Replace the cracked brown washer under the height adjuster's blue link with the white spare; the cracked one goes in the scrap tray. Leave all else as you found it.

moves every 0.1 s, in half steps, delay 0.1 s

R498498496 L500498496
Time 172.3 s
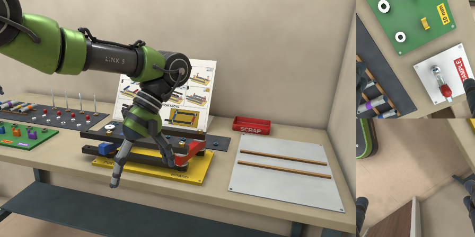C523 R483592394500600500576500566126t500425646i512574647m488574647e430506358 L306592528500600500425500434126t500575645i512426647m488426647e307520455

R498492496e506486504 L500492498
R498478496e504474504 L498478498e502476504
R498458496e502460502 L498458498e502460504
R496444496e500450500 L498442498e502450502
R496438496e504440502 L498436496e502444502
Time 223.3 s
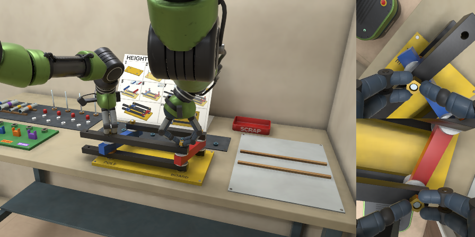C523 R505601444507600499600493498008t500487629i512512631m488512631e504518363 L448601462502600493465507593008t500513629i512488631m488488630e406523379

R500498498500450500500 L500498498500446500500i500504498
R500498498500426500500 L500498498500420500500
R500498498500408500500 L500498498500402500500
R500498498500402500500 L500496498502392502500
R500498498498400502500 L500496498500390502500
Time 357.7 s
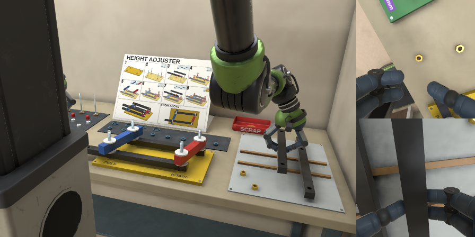C523 R586613459491600503405490530020t500482628i512518630m488518630e532540389 L400595475495600495573507568027t500522630i512478631m488478631e403552381

R498444500500498500500
R490414501500494500500
R480398503500486500500
R462404505500476500500
R445422510500464500500
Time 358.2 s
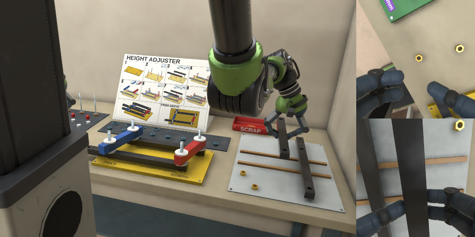C523 R584600460491600502404490525020t500482628i512518630m488518630e530541388 L400595475495600495573507568027t500522630i512478631m488478631e403552381

R429448515500454500500
R421470518500446500500
R414486520500442500500
R410494520500442500500t500511495i500491495m500490495
R410496520500442500500
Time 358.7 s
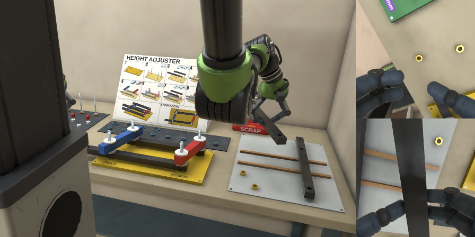C523 R571592463491600499401491495020t500482628i512518630m488518630e524544384 L400595475495600495573507568027t500522630i512478631m488478631e404552381

R410498520500442500500
R410498520502440500500
R410498520502440502500
R410498520502440502500
R410496520500440502500
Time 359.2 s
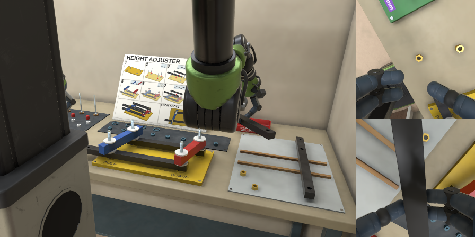C523 R550592468492600495413491451020t500481629i512518630m488518630e518547379 L400595475495600495573507567027t500522630i512478631m488478631e403552381

R410496520500440500500
R410496520500442500500
R412498522502442500500
R412496522502442502500
R416496520502444502500
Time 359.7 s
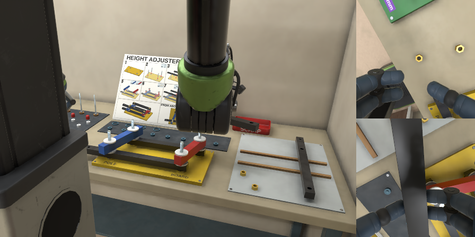C523 R532592473495600492441491420020t500481629i512518630m488518630e513547378 L400595475495600495573507568027t500522630i512478631m488478631e403552381

R423496517502448502500
R437496514502458500500
R453498509500468500500
R472496506500480500500
hold
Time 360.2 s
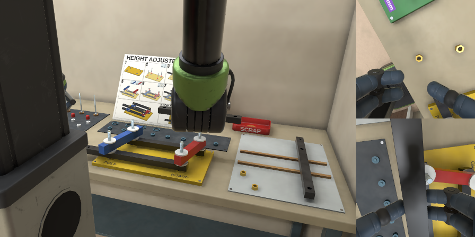C523 R519592476498600491469491405020t500481629i512518630m488518630e511547378 L400595475495600495573507567027t500522630i512478631m488478631e403552381

hold
hold
R500498496
hold
R490500497
R470502498
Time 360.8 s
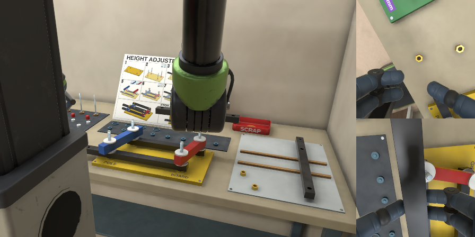C523 R518592476498600491472491405020t500481629i512518630m488518630e511547379 L400595475495600495573507568027t500522630i512478631m488478631e403552381

R442506500500502502500
R416510500
R402510501
R400512499
R412510500
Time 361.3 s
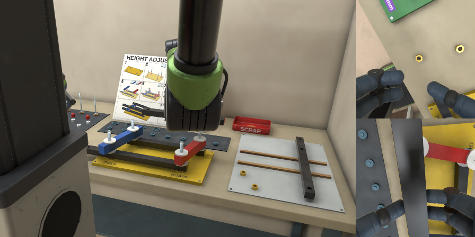C523 R504594477497600491471490405020t500481629i512518630m488518630e508547379 L400595475495600495573507568027t500522630i512478631m488478631e403552381

R430508499502500502500
R452504499
hold
R490498497
hold
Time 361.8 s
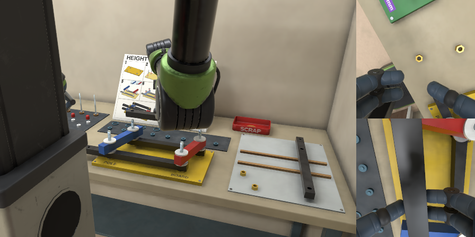C523 R492596477496600492471491405020t500481629i512518630m488518630e504547380 L400595475495600495573507567027t500522630i512478631m488478631e403552381

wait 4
R502496496
hold
hold
hold
R502508498
R502516498500502498500
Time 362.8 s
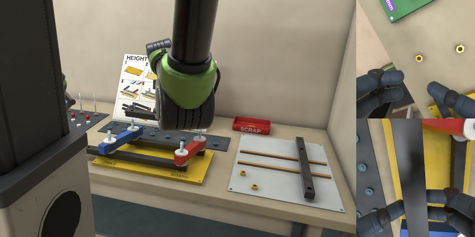C523 R492595477496600492471491405020t500481629i512518630m488518630e504547380 L400595475495600495573507568027t500522630i512478631m488478631e403552381

R502520498
R500518500
R500516498500500500500
R500514498
R500508498
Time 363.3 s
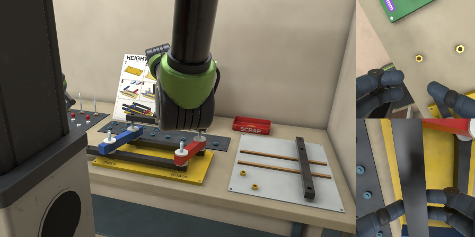C523 R492599477497600491470491405020t500481629i512518630m488518630e504547380 L400595475495600495573507568027t500522630i512478631m488478631e403552381

R500504498
hold
hold
hold
R500512498
R500526498
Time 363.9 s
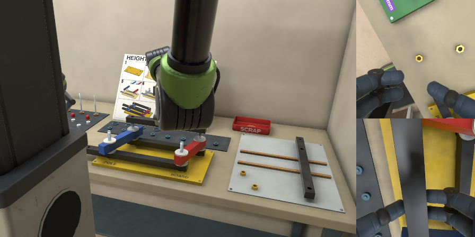C523 R492601477497600491470491405020t500481629i512518630m488518630e504547380 L400595475495600495573507568027t500522630i512478631m488478631e403552381

R500534498
R502530498
R502518498
hold
hold
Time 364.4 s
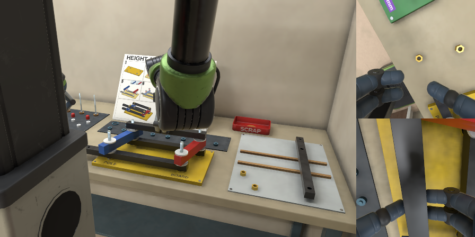C523 R492607477497600491470491405020t500481629i512518630m488518630e504547380 L400595475495600495573507568027t500522630i512478631m488478631e403552381

hold
R500500496t500506497i500496498m500495497
Rt500501500i500499500m500499500
Rt500498500i500501500m500501500
Rt500497500i500502500m500503500
Rt500496500i500504500m500504500
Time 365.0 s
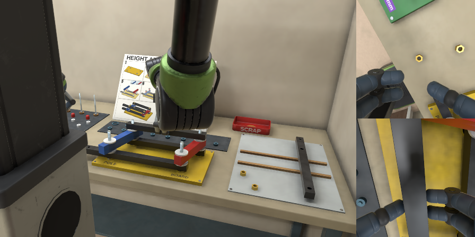C523 R492607477497600492470491405023t500479629i512519630m488519630e504547380 L400595475495600495573507568027t500522630i512478631m488478631e403552381

Rt500492500i500508500m500508500
hold
hold
hold
hold
R500486498
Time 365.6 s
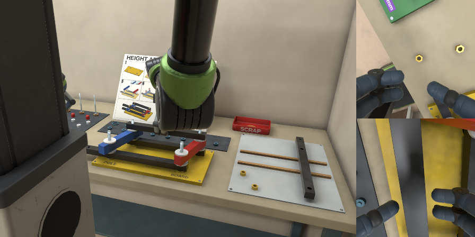C523 R492607477497600491470491405039t500471629i512527630m488527630e504547380 L400595475495600495573507568027t500522630i512478631m488478631e403552381

R500460498
R506436498500502500500t500498500i500502500m500502500
R516422495500506500500
R539428491500514500500
R567448483500526500500
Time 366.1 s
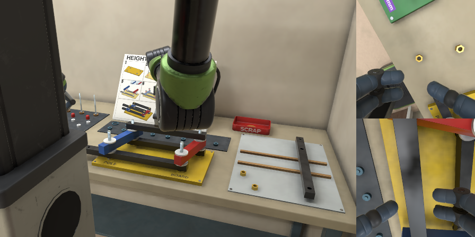C523 R493599477497600492469491405042t500470629i512529630m488529630e504547379 L400595475495600495573507568027t500522630i512478631m488478631e403552381

R600470477500540500500
R622486472498550500500
R636494469498556500500
R643498468498558500500
R645500468500558500500
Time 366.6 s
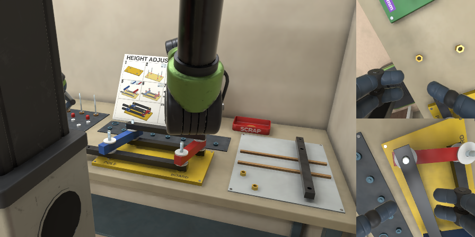C523 R512592473494600493445491417043t500469629i512529630m488529630e508548377 L400595475495600495573507568027t500522630i512478631m488478631e403552381

R645500468500558498500
R645498468500558498500
R645498466500558498500
R645498468500558498500
R645500468498558498500
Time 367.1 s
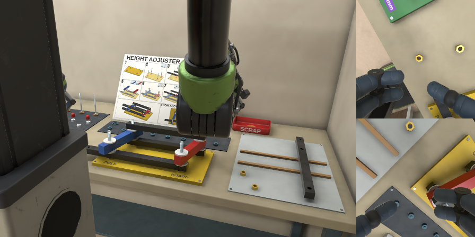C523 R542592467491600496416490446043t500469629i512529630m488529630e515548376 L400595475495600495573507568027t500522630i512478631m488478631e403552381

R643500468498558498500
R643498468498558500500
R643498466500558500500
R645498468500558498500
R643498468500558498500
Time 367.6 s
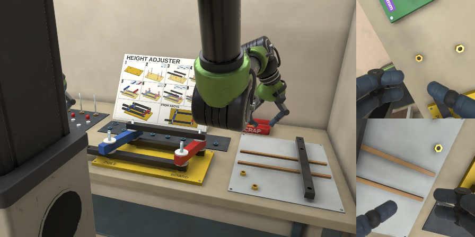C523 R568593461490599498402490481043t500469629i512529630m488529630e524545381 L400595475495600495573507568027t500522630i512478631m488478631e403552381

R641498468498556498500
R624508471500550498500
R600524477500540498500
R567550483500528498500
R539576489
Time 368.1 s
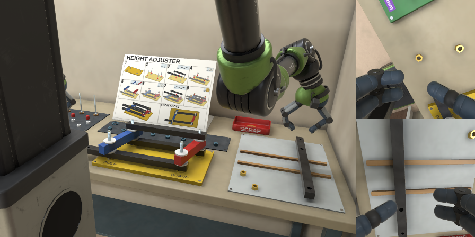C523 R598594455490599503403490522043t500469629i512529630m488529630e536540387 L400595475495600495573507568027t500522630i512478631m488478631e403552381

R517584493
R504578496500502500500
R500554498
R498530498
R498512498
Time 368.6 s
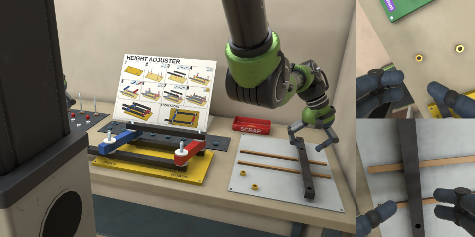C523 R603609454490599503405490529043t500469629i512529630m488529630e540537390 L400595475495600495573507568027t500522630i512478631m488478631e403552381

hold
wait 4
R498498500
hold
hold
R498516500
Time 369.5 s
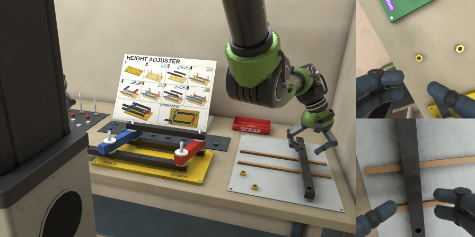C523 R603611454490599503405490529043t500469629i512529630m488529630e540537390 L400595475495600495573507568027t500522630i512478631m488478631e404552381

R496534502500500498500
R496548502
R498552502
R498546502
R498536500
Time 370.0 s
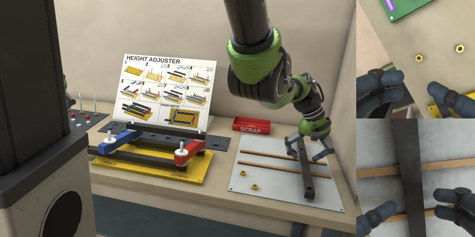C523 R603619455491600503405491529043t500469629i512529630m488529630e541536392 L400595475495600495573507568027t500522630i512478631m488478631e404552381

R498524498
hold
hold
Rt500504500i500496500m500496500
Rt500505500i500495500m500495500
